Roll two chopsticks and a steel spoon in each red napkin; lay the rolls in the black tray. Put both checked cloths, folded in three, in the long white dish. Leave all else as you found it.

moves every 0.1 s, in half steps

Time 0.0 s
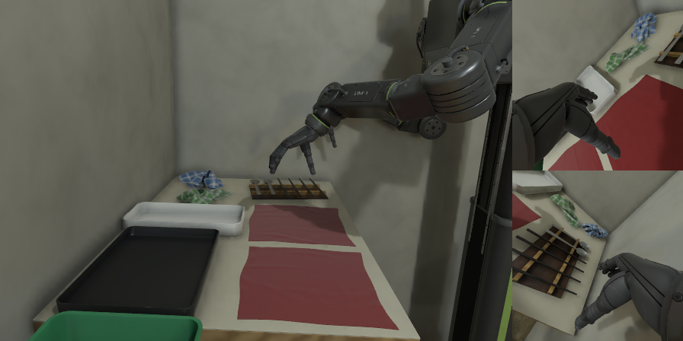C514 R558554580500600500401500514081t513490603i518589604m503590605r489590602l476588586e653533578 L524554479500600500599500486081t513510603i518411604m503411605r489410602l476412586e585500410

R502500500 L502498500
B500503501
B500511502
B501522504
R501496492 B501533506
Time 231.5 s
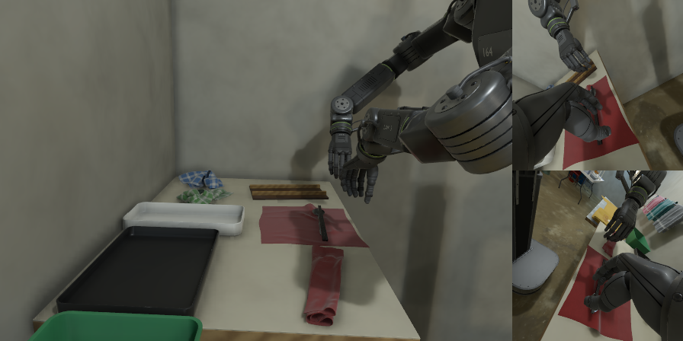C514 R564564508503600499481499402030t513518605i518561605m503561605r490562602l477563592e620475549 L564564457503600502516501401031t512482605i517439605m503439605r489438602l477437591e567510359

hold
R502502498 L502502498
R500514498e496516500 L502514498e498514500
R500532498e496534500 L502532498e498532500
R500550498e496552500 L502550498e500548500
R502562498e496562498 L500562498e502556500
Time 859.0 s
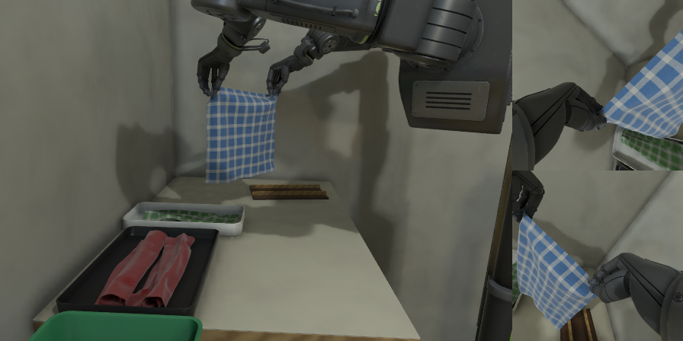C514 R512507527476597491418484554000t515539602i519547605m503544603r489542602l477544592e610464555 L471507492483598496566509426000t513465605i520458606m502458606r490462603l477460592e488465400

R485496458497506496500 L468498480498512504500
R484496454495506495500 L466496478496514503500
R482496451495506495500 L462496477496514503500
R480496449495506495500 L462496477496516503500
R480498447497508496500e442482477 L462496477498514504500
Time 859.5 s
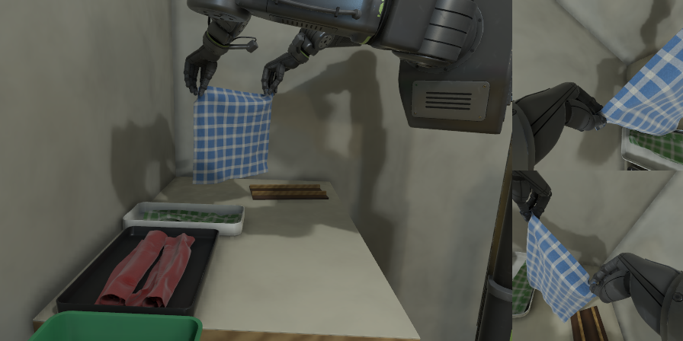C514 R508507518479597488419489558000t515539602i519547605m503544603r489542602l477544592e600462552 L464507488480598495559508419000t513465605i520458606m502458606r490462603l477460592e488466395

R480496447497508494500 L462496477497516506500
R480496447495508493500 L463494475495516505500
R478496447495506495500e447476469 L465494476496516503500
R478496447495506495500e450466466 L464494477496514503500
R478496447495506495500e451454458 L466496480496514503500
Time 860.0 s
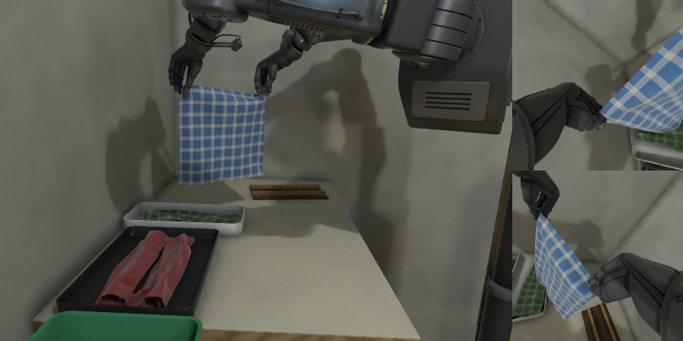C514 R504507506482597486422495563000t515539602i519547605m503543603r489542602l477544592e589456546 L455506483477597495549507413000t513465605i520458606m502458606r490462603l477460592e488467390

R480496447495508495500e451458456 L466496480497514506500
R480496447497508494500e451466456 L466496480497516506500
R478496447497506494500e453470454 L466496478496516503500
R476496447495506495500e454468450 L466496480496516503500
R476496449495506495500e455476452 L468496480496514503500
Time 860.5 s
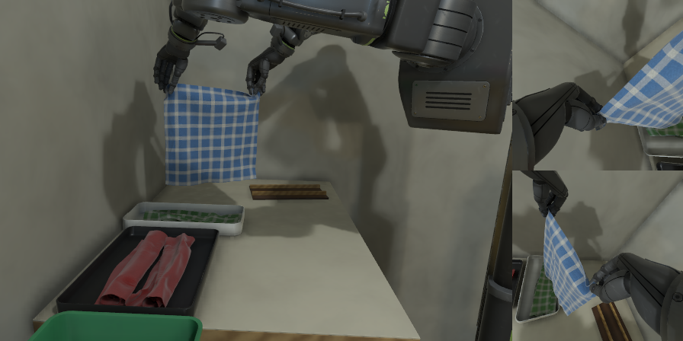C514 R499506496486598484425500566000t515540602i519547605m503543603r489542602l477544592e579448536 L448506479474596495539506408000t513465605i520458606m502458606r490462603l477460592e488468387

R476496449495508495500e455484452 L468494480495514505500
R478496449495508495500e458484450 L470496480496514503500
R476496447495508495500e460480445 L470496480496516503500
R476496447495506495500e460484445 L470496480496516503500
R476496447495506495500 L470494480497516506500
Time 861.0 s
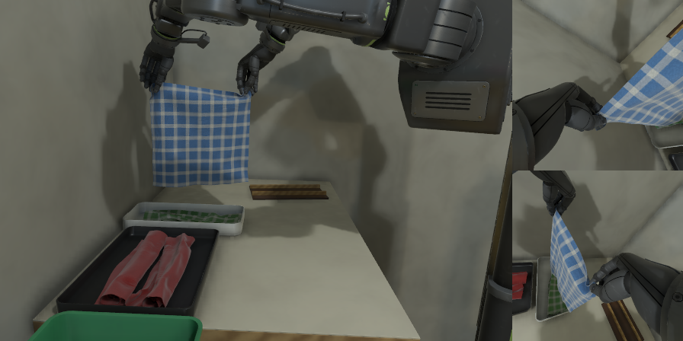C514 R493506484489597480430506571000t515540602i519547605m503543603r489542602l477544592e570444525 L440505475471595495528503404000t513465605i520458606m502458606r490462603l477460592e488469386

R476496447497506496500 L472494482497514506500
R476496449497506496500 L474494483495514505500
R478496453497506496500 L476496485496514503500
R479498459495506495500 L479496487496512503500
R482498464e475502461 L483496490498510504500
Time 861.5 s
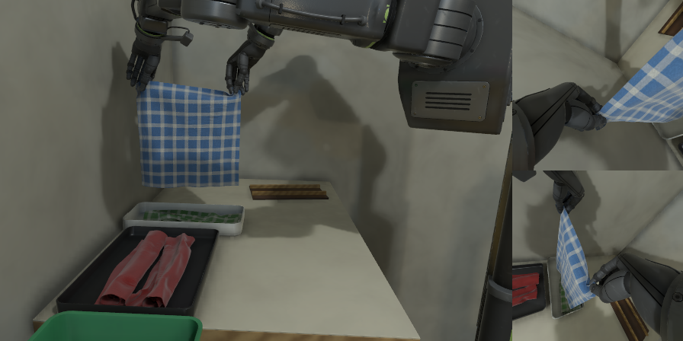C514 R487505473492597478433511574000t515540602i519547605m503543603r489542602l477544592e563445516 L433505471467594496517501402000t513465605i520458606m502458606r490462603l477460592e487470386

R488498470496504498500e480496463 L487496490498508502500
R491496477e486496470 L491496491498506502500
R494496483498504500500e489502478 L495496493498506502500
R497498490498502500500
hold
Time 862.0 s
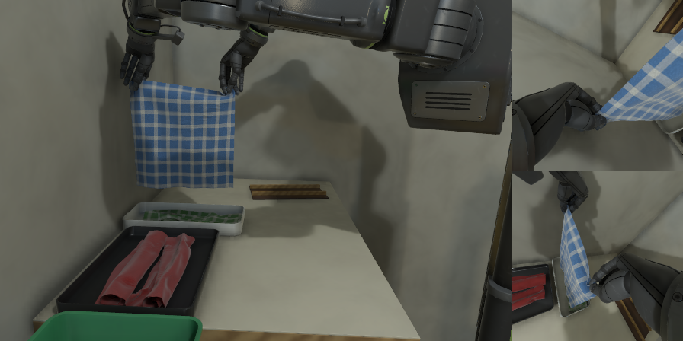C514 R484505468493597476435513575000t515540602i519547605m503543603r489542602l477544592e560444510 L430504469466594496512500401000t513465605i520458606m502458606r490462603l477460592e487470386

hold
L504498500
hold
hold
hold
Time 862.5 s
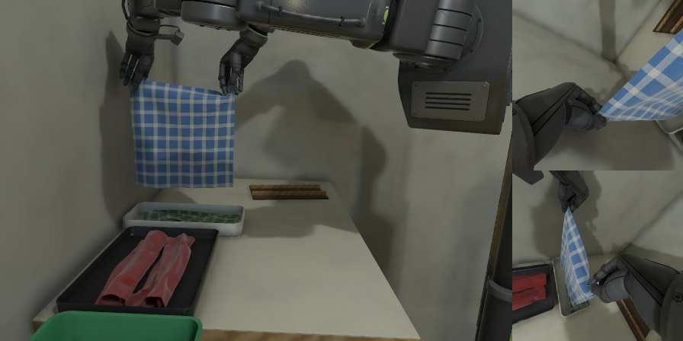C514 R484505468493597476435514575000t515540602i519547605m503543603r489542602l477544592e560444510 L430504469466594496512500401000t513465605i520458606m502458606r490462603l477460592e487470386

hold
R505498505 L506498503
hold
hold
hold
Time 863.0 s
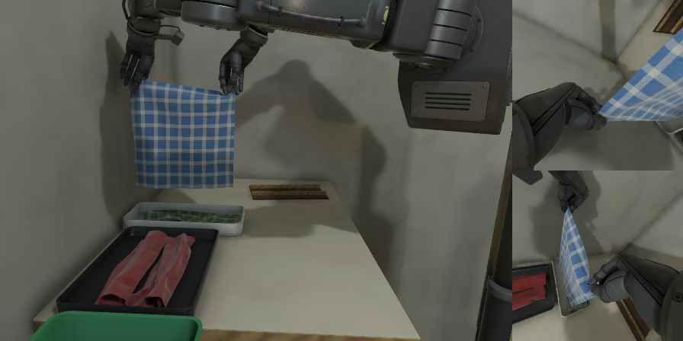C514 R484505468493597476435514575000t515540602i519547605m503543603r489542602l477544592e560444510 L430504470466594496512500401000t513465605i520458606m502458606r490462603l477460592e487470387

hold
hold
hold
hold
R504506500 L504504500
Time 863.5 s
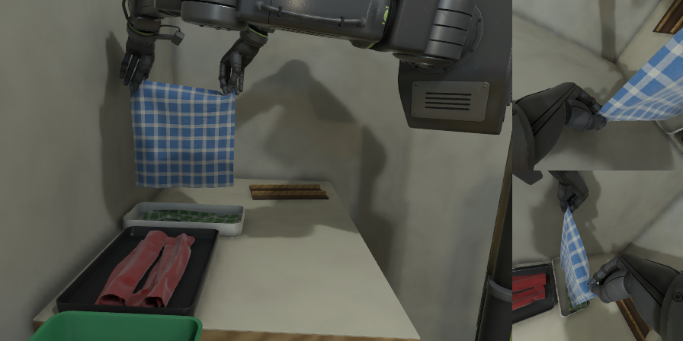C514 R484505468493597476435514575000t515540602i519547605m503543603r489542602l477544592e560444510 L430504470466594496512500401000t513465605i520458606m502458606r490462603l477460592e487470387

R504520500e496522498 L504518500e499516506
R504538500e496540498 L504538500e499534506
R504552500e496554498 L504552500e499550506
R504556500e496558500 L504554500e499556506
R504550500e498556500 L504548500e499552506
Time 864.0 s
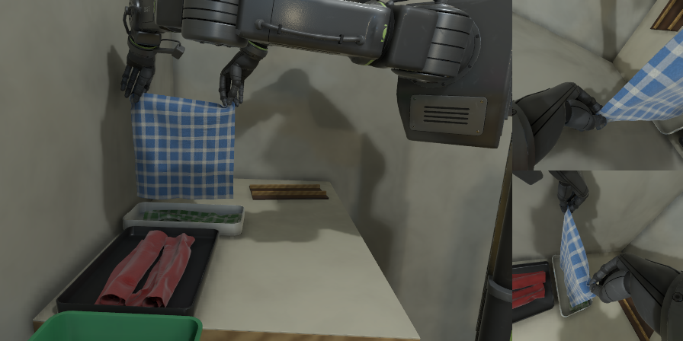C514 R484513468493597476435514575000t515540602i519547605m503543603r489542602l477544592e560451510 L430512470466594496512500401000t513465605i520458606m502458606r490462603l477460592e487477386

R504534500e500544498 L504532500e499540506
hold
hold
hold
hold
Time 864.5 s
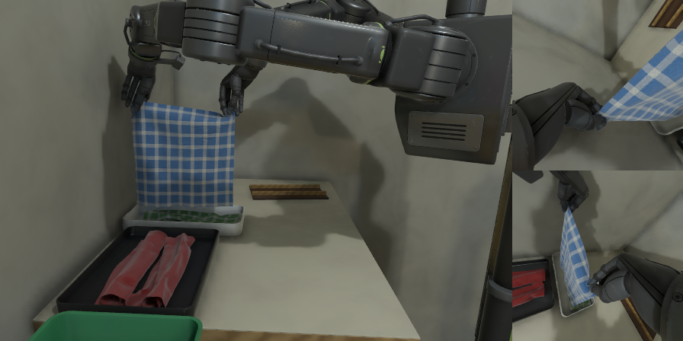C514 R484517468493597476435514575000t515540602i519547605m503543603r489542602l477544592e560456510 L431516470466594496512500401000t513465605i520458606m502458606r490462603l477460592e487482387

hold
hold
hold
R504500500 L504500500
R504502499 L504502499
R504504497 L502504496
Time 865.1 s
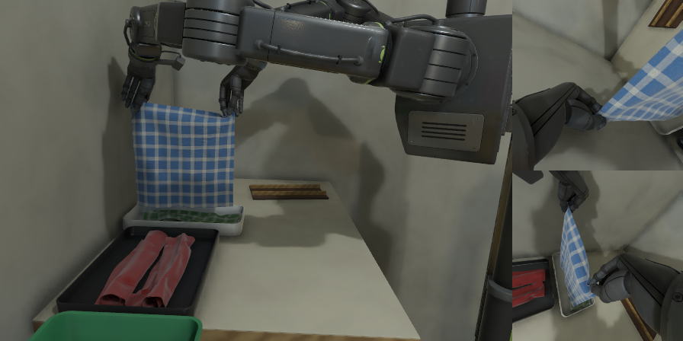C514 R484518468493597476435514575000t515540602i519547605m503543603r489542602l477544592e560456510 L430517469466594496512500401000t513465605i520458606m502458606r490462603l477460592e487482387

R504506497 L502506496
R505508495 L503508494
R505510495e490518503 L501510494
R505512495e487524504 L501510494
R505514495e487528506 L501512494
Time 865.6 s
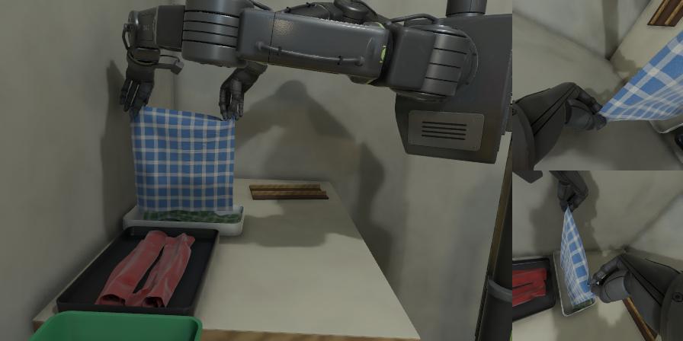C514 R485520467493597476435514575000t515540602i519547605m503543603r489542602l477544592e559458510 L430519468466594496512500401000t513465605i520458606m502458606r490462603l477460592e487483385

R505516495e487528504 L501516494
R505518495e487530504 L501518494
R505520495e488530503 L503518494
R504520497e488530503 L502520496
R504522499 L502520498500500498500
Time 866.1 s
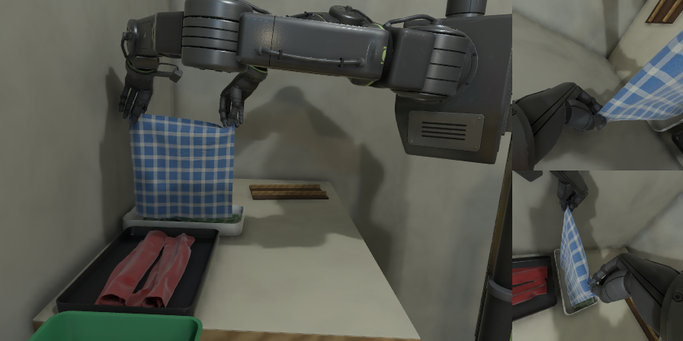C514 R485524465493597476435514575000t515540602i519547605m503543603r489542602l477544592e557464512 L429524467466594496512500401000t513465605i520458606m502458606r490462603l477460592e487485384

R504522500500500500500 L504520500
R504522500 L504522500
R504522500e492526503 L504522500
R504522500e492526503 L504522499
R504522500 L504520500
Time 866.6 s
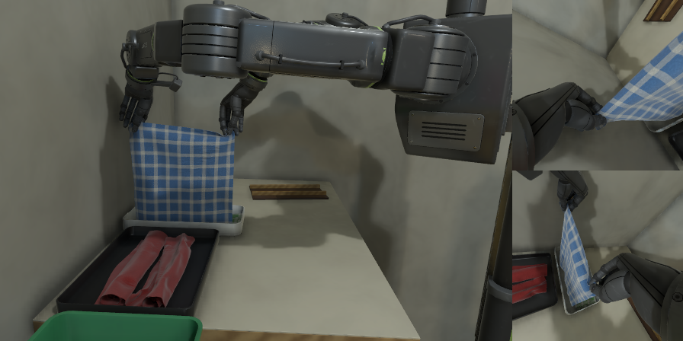C514 R485529465493597476435514575000t515540602i519547605m503543603r489542602l477544592e556468512 L430528467467594496512500401000t513465605i520458606m502458606r490462603l477460592e487487384

R503520504 L503518504
R503518508 L503518508
R504518513 L504518513
R504518517e501500504 L504518515
R504518517e502494500 L504516517
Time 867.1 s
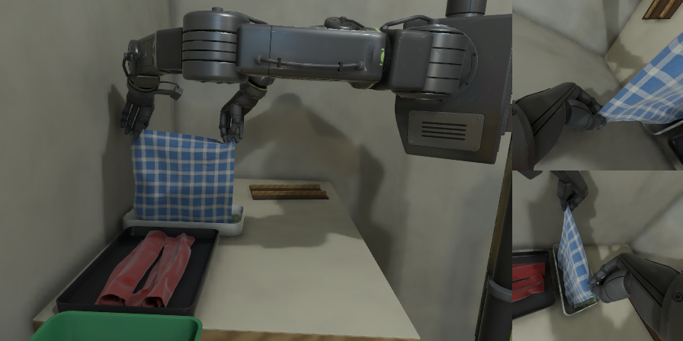C514 R485534468493597476435514575000t515540602i519547605m503543603r489542602l477544592e555470514 L429533469467594496512500401000t513465605i520458606m502458606r490462603l477460592e487489386

R504516517e502490498 L504516517
R504516517 L506516517
R504514517 L504516515
R504514517 L504514517
R504516517 L504514517500500502500
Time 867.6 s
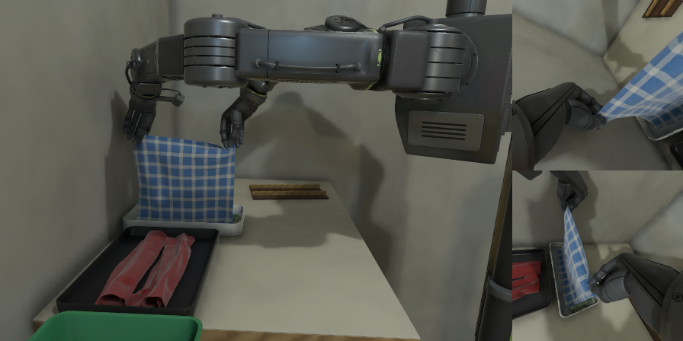C514 R485537471493597476435514575000t515540602i519547605m503543603r489542602l477544592e556469515 L430537472467594496512500401000t513465605i520458606m502458606r490462603l477460592e487491389

R504516517 L504514517
R504516517 L504514517
R504516517 L504514517
R504516517 L506516517
R504514517 L506516515
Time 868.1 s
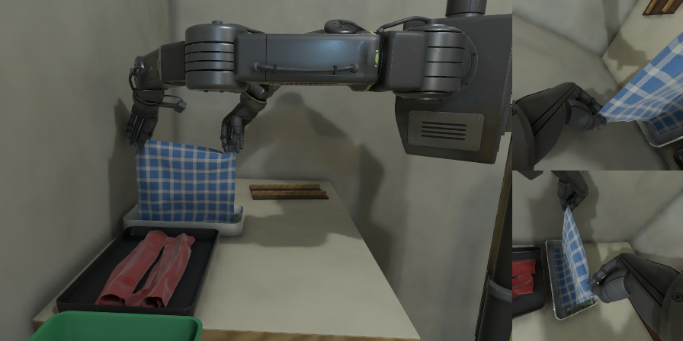C514 R485541474493597476435514575000t515540602i519547605m503543603r489542602l477544592e557472517 L430540476466594496512500401000t513465605i520458606m502458606r490462603l477460592e487492392

R504514517 L504516515
R506516517 L504514517
R506516517e501520512 L504514517
R504516517 L504514517
R504514517 L504514515
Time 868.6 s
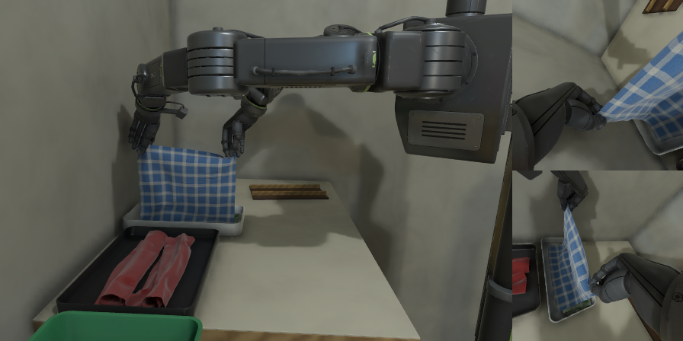C514 R485545478493597476435514575000t515540602i519547605m503543603r489542602l477544592e557474519 L430544479466594496512500401000t513465605i520458606m502458606r490462603l477460592e487494396

R504514515 L504514515
R504512513 L504512513
R505510511 L505510511
R503510510 L505508511
R503508510 L505506509
